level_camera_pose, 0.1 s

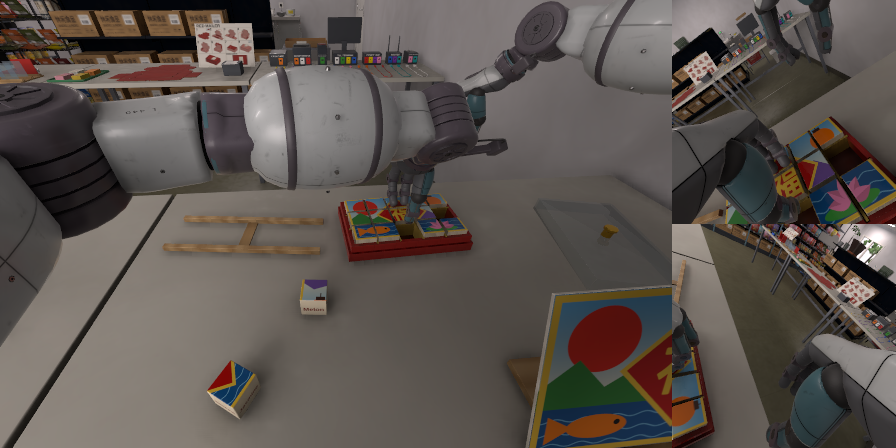R 285 276 674, 0 100 0, -74 0 67, 53, tips 22 22 153, 30 95 155, 6 94 155. L 153 361 504, 1 100 0, 12 0 -99, 45, tips 21 -25 153, 30 -90 155, 5 -90 155. Base. Camera 431, 0 63 77, 100 0 0
R571569418500600500426500567053t500500500i500500500m500500500 L538590376501600500512500401045t500500500i500500500m500500500 B500500500

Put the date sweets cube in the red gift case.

Rt500499500i500501500 L538588376501600500512500401053t500504500i500495500m500496500
